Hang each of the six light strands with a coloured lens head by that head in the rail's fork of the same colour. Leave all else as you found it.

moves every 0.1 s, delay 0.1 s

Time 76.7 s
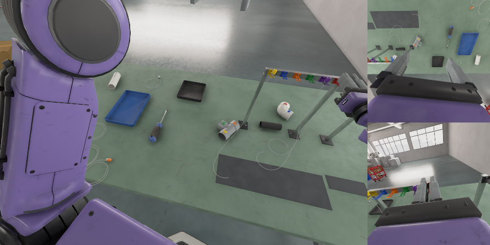C550 R623570356519500598598499481011e630583221 L518524351500600500409500542094e472513296 E525550

hold
R500501500
R501502500500500500511
hold
R500501500
hold
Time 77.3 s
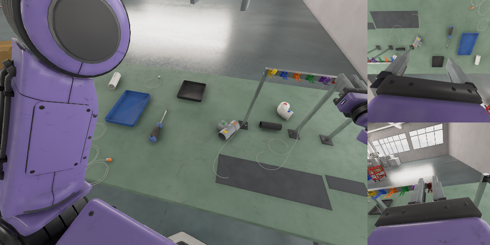C550 R623571356519500598598499481022e630583221 L518524351500600500409500542094e472513296 E525550

hold
hold
hold
hold
hold
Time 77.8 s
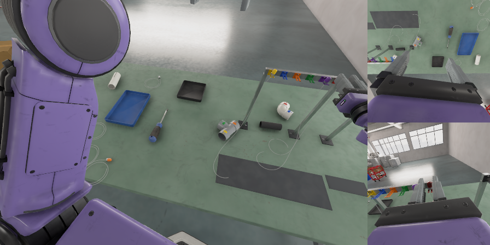C550 R623571356519500598598499481022e630583221 L518524351500600500409500542094e472513296 E525550

hold
hold
hold
hold
hold
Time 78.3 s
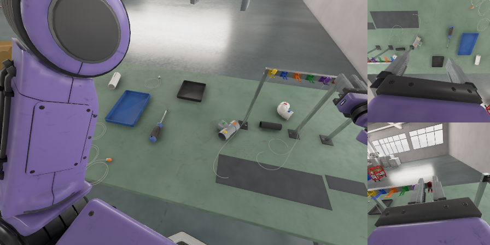C550 R623571356519500598598499481022e630583221 L518524351500600500409500542094e472513296 E525550

hold
hold
R499498493 L488505502498504501460
R497497486 L476512504496509502460
R495496474 L460520507494515502460
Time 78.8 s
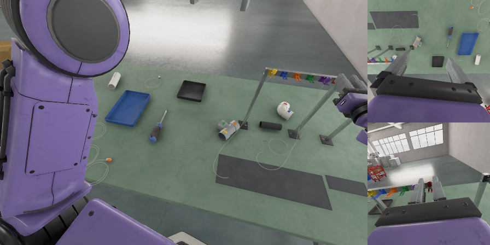C550 R622571356519500598598500481022e630583221 L517524351499600499410500543088e471513296 E525550

R495495467500500500508 L451526509493518501472
R514492466500501500500 L446531511492520501500
R536489471500503500500 L446534512492521501500
R555488479500504500500 L449537514493521500500
R561488485500504500500 L451539515494521500500e454508513
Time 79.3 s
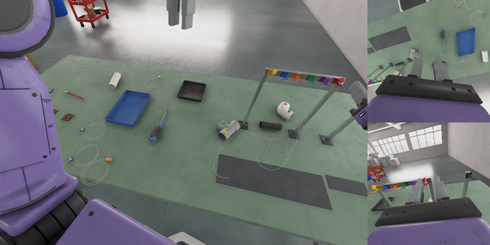C550 R627568342521500598598500479030e632579207 L496537355496599489425504566029e453508296 E525550

R556488490 L451539515495521499500e454512515
R545489493500502500500 L451540515495521498500e455517516
R527492496 L451541515495520498500e456520515
R511496498 L452542515496520497500
L453542514497520497500
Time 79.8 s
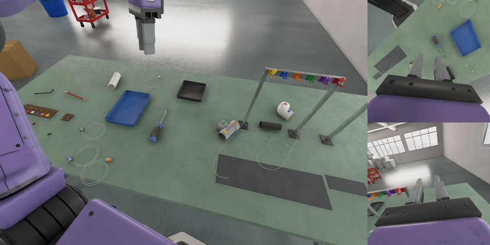C550 R650563337525500597597500475030e631574201 L473555362493598481452513587029e431514303 E525550

R500500500 L454543513497520497500
L454543513498520497500
L454544512498520496500e461537509
L454544512499520496500e461540506
L453544511499520496500e464542503
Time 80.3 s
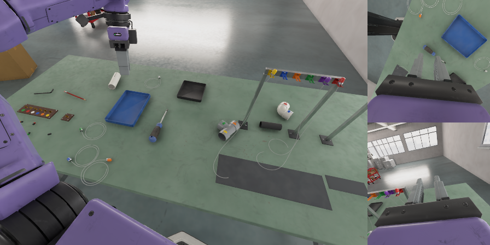C550 R651563337525500597597500475030e631574201 L451576368492598479484519597029e412528308 E525550

L453544509500521496500
L453544508501521496500
L453543507502521496500
L453543505502520496500
L452543504502521496500
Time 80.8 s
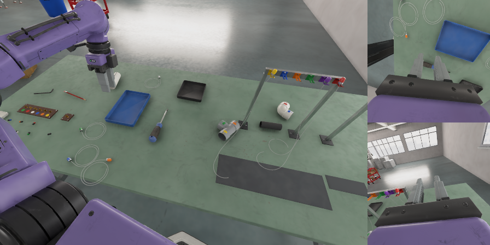C550 R651562337525500597597500475030e631574201 L429597372493598482518519596029e396548307 E525550

L452543502503521496500
L451542501503521496500
L450541499504521496500
L450540497505521496500
L449540495505522496500
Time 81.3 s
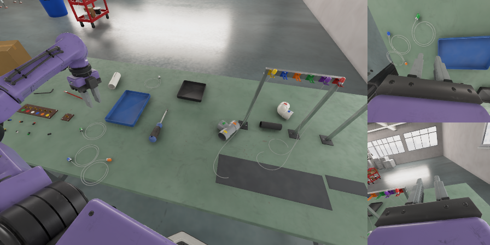C550 R651562337525500597597500475030e631574201 L406617373495599488551513585029e386568299 E525550

L450539493506522496500e491543474
L450536492506521497500e494537474
L457529491506517498500
L467521492505513499500
L481511495503508499500
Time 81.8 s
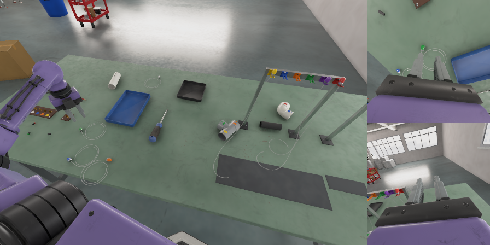C550 R651562337525500597597499475030e632574201 L383634370499600497577502564029e382588288 E525550

hold
L499500500
hold
hold
L501508500
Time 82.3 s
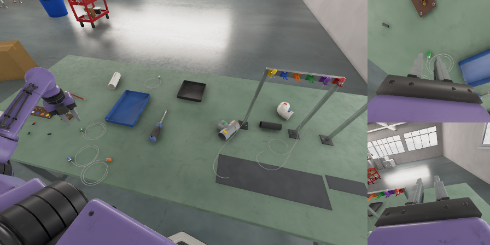C550 R651563337525500597597500475030e631574201 L378637369500600500581500558029e382592285 E525550

L501516500
L502522500
L502522500
L501521500e499498499
L500519500
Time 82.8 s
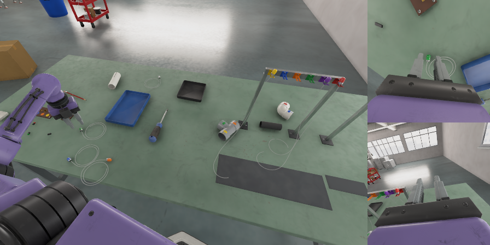C550 R651562337525500597597500475030e631574201 L379644369500600500581500558029e382593285 E525550

L499515500
L500511500
hold
hold
hold
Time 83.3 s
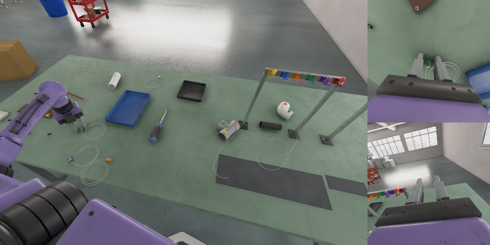C550 R651563337525500597597500475030e631574201 L379651369500600500581500558029e382592285 E525550

L500500500500501501470
hold
hold
hold
hold
hold
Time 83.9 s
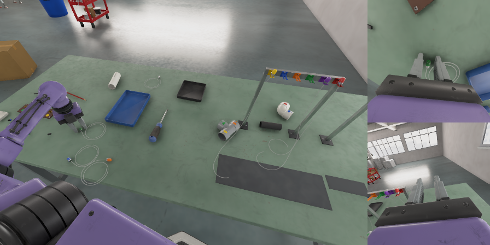C550 R651563337525500597597500475030e631574201 L379651369499600500582501557029e382592285 E525550

hold
hold
L500496500
L500489500
L500478500
L500466499
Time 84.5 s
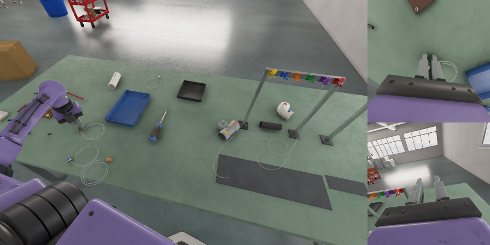C550 R651563337525500597597500475030e631574201 L379650369499600500582501557010e382592285 E525550

L500460499
L501461500
L501471500
L500484500
hold
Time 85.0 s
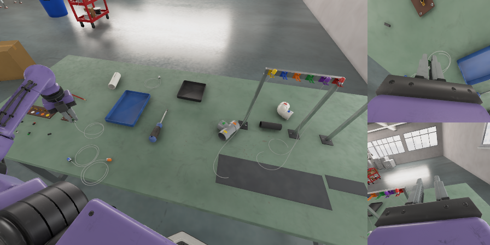C550 R651562337525500597597500475030e631574201 L379634369499600500582500557010e381588285 E525550

hold
hold
hold
L503488499502501498500
L506473498503502496500
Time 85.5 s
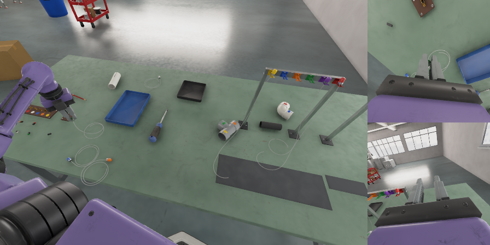C550 R651563337525500597597500475030e631574201 L379632369499600500582501557010e381588285 E525550

L511456495505504494500
L514446493506506494500e499500497
L517440492507507493500
L519438493508507493500
L521438493508507492500
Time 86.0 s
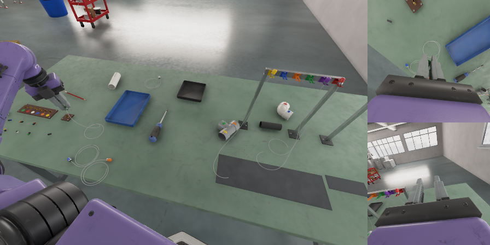C550 R651563337525500597597500475030e631574201 L385610366509599510585487550010e380588283 E525550

L522439492508507492500
L524439491508507492500
L526440491508507492500
L529441490509507492500
L531442490509508492500
